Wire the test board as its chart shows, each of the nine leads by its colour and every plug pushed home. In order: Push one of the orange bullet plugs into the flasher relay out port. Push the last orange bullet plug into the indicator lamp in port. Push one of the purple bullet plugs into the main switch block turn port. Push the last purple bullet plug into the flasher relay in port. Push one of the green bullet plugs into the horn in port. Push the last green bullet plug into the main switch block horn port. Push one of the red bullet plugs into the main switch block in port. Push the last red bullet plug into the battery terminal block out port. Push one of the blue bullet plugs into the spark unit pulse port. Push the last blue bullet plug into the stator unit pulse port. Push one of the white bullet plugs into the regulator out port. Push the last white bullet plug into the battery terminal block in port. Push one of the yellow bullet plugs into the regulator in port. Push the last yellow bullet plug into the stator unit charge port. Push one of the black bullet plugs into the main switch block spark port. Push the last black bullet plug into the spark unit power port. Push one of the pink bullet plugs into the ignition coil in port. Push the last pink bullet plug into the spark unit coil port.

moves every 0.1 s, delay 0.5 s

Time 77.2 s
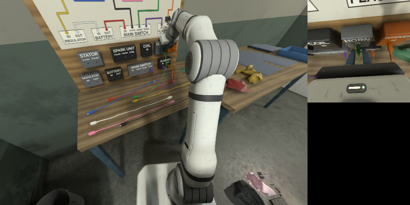C544 R514559436470577556588500547021e534526311

R485513477499481500500
R485520474499480500500
R485522473500480500500
R485522474500480500500
R485521473500481499500
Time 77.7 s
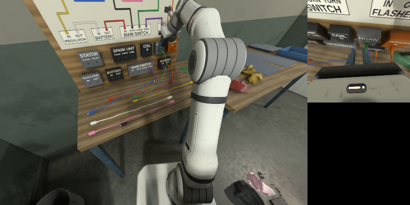C544 R510550428458577548575500566021e535525309

R486522474499481499500
R486521473499480500500
R486521474499480500500
R486521473500480500500
R486522473500481499500
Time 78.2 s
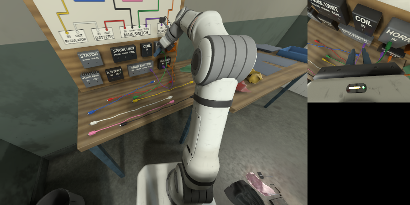C544 R502560414444577531548499588021e535522304

R487522473500481499500
R487521473499480499500
R488521473499480500500
R488522473499481500500
R488521473500481500500
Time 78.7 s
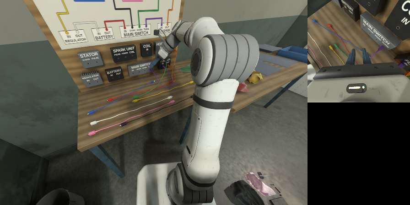C544 R495571401438578510514499599021e534522302

R487521474500480499500
R488522474500481499500
R485524474500483499500
R484524475500485500500
R483522481499490500500
